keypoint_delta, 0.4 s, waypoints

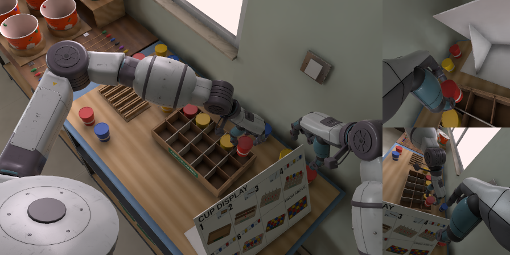R 324 780 440, 0 100 0, -37 0 93, 48, tips 22 11 153, 22 104 155, 8 55 93. L 218 1015 601, 0 100 1, -100 0 1, 31, tips 22 -22 153, 22 -93 155, 9 -55 82. Camera 1169, 2 84 54, 100 -2 0

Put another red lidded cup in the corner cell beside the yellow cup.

R500500500499500504502500496t500500500i500500500m500500500 L500512500515501500485501500t500495500i501505500m500500501
